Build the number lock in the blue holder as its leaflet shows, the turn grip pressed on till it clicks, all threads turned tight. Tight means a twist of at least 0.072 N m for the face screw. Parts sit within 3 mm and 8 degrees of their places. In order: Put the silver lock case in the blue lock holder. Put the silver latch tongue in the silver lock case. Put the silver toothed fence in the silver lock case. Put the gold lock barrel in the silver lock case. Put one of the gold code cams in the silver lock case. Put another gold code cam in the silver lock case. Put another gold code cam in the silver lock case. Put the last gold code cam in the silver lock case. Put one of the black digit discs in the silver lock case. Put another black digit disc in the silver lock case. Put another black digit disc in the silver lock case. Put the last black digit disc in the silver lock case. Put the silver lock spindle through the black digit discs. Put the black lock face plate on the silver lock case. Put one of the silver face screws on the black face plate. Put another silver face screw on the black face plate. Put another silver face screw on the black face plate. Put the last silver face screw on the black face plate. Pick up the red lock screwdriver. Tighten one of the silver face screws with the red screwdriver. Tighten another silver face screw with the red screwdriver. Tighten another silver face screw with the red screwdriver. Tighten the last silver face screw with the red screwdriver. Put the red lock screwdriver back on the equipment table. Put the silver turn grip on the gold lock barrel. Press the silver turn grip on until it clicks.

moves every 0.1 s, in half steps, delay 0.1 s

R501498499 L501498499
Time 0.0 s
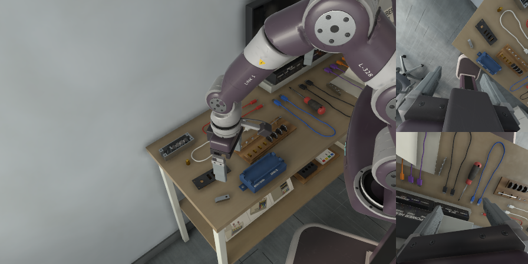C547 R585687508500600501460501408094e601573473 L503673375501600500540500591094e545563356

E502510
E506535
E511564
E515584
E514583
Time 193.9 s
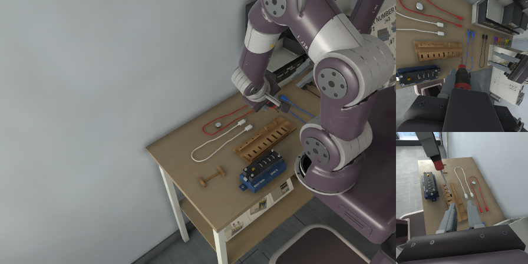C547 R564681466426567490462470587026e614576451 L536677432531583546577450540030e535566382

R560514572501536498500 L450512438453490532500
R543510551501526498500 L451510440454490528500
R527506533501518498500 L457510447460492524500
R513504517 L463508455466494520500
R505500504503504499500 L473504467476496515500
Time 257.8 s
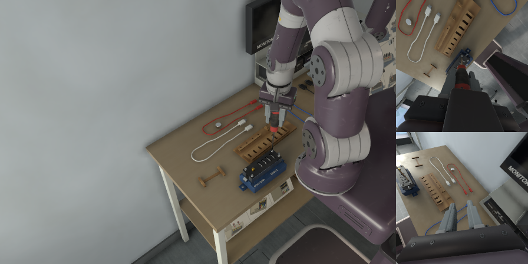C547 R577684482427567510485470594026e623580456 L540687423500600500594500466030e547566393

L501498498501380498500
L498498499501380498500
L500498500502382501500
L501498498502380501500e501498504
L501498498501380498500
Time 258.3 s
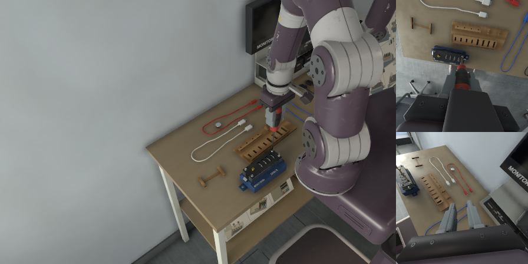C547 R577684482427567510485470594026e623580456 L540687423499600500573500569030e547566393

L499498497501380498500
L499498497501380498500
L499498497502380501500
L499498497502380501500
L499498496503380499500
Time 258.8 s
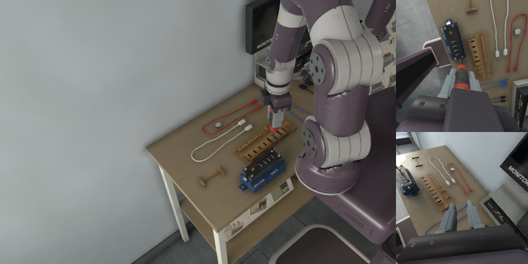C547 R577684482427567510485470594026e623580456 L540687423500600500471500596030e547566394

L499498496501380498500
L501500496500380500500
L501502498500388500500
L501506498500430500500
L499510497500474500500
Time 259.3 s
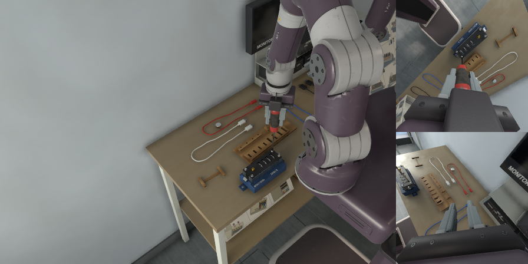C547 R577684482427567510485470594026e623580456 L540687423500600500403500522030e547566394

hold
hold
L499504496500536500500
L501504496500570500500
L501506496499582502500
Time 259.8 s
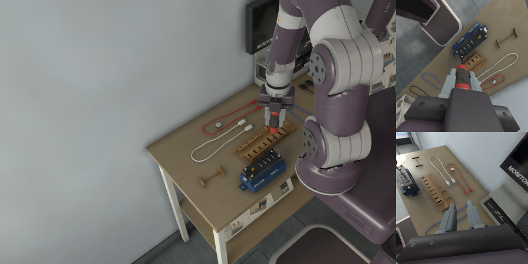C547 R577684482427567510485470594026e623580456 L540688423500600500406500534030e546567395

L501506496499584502500
L499506497500584500500
L499506497498584499500
L499506497498584499500
L501506496499584502500
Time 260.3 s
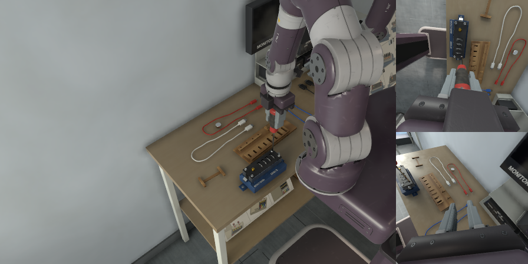C547 R577684482427567510485470594026e623580456 L540688423500600500455500589030e546567395

L501506496499584502500
L501506496499586502500
L499506496498586499500
L499506496498584499500
L499506496497584501500
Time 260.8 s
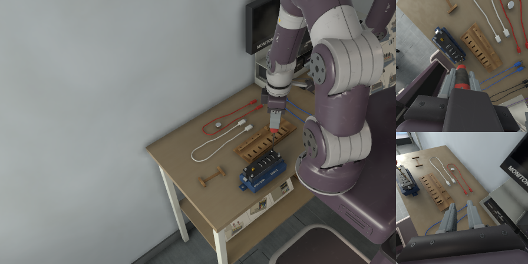C547 R577684482427567510485470594026e623580456 L540688423500600501529499596030e546567395

L501506496499584502500
L499506496499584502500
L499506496499584502500
L499506496499584502500
L499506496499584502500
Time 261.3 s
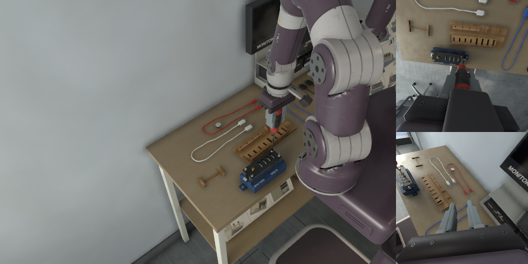C547 R577684482427567510485470594026e623580456 L540688423500600501587500549030e546567395

L499506497497584501500
L499506497497584501500
L499506496499584502500
L499506496499584502500
L499506496499584502500
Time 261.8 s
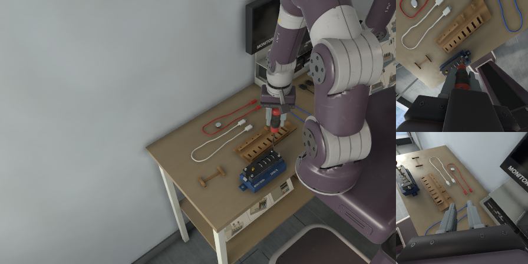C547 R577684482427567510485470594026e623580456 L540688423500600500597500475030e547567395

L499506496500584500500
L499506496500584500500
L499506496499584502500
L499506496499584502500
L499506496499586502500
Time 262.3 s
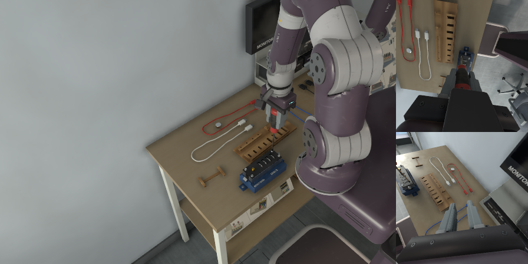C547 R577684482427567510485470594026e623580456 L540688423500600500553500415030e547567395

L499506497500586500500
L499504497500582500500
L501500498500468500500
L501500498
hold
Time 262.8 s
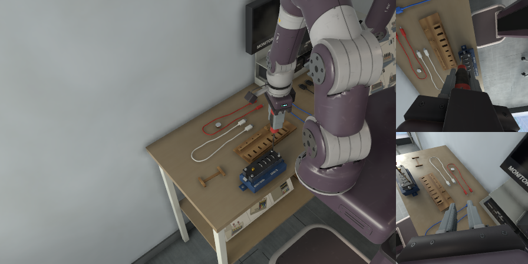C547 R577684482427567510485470594026e623580456 L540688423500600500530500404030e547567395

hold
hold
L499502497500518500500
L499504497500532500500
L501504498500532500500
L501504498500522500500
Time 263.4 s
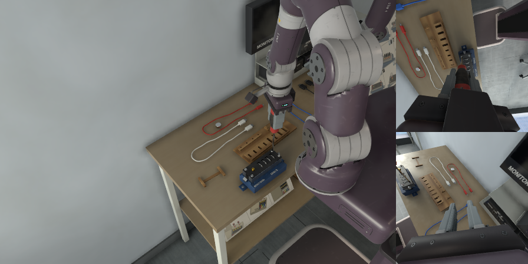C547 R577684482427567510485470594026e623580456 L540688423500600500520500402030e546567395

L501504498500512500500
hold
hold
L499502497500490500500
L499500497500480500500
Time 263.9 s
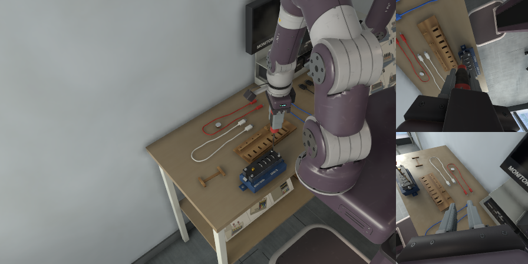C547 R577684482427567510485470594026e623580456 L540688423500600500511500401030e547567395

L499494497500484500500
L501488498
L501480496
L501478496500498500500
L501484496500486500500
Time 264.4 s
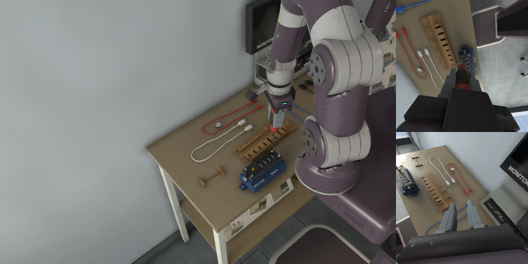C547 R577684482427567510485470594026e623580456 L540686423500600500520500402030e547565393

L501494496500470500500
L502498494501442498500
L504498495501416498500
L505496493500400500500
L505498493500394500500
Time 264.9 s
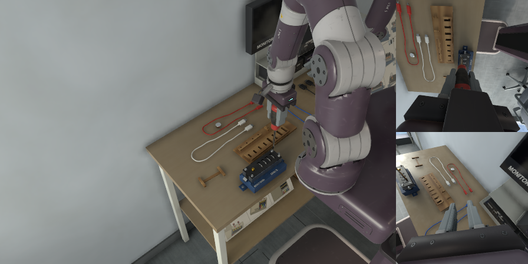C547 R577684482427567510485470594026e623580456 L541684422500600500558500419030e547564392

L505498493501388498500
L505498493501388498500
L503498492501388498500
L503498492501388498500
L502498494501388498500
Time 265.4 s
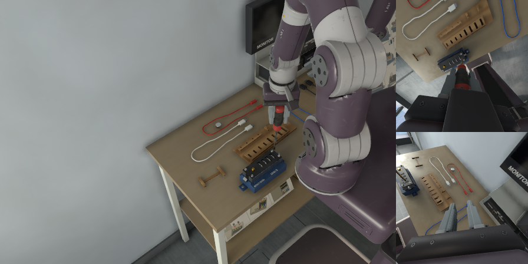C547 R577684482427567510485470594026e623580456 L542684421500600500600500507030e548564391

L504496495500388500500
L504496495500388500500
L503498492501388498500
L503498492501388498500
L502498494501388498500
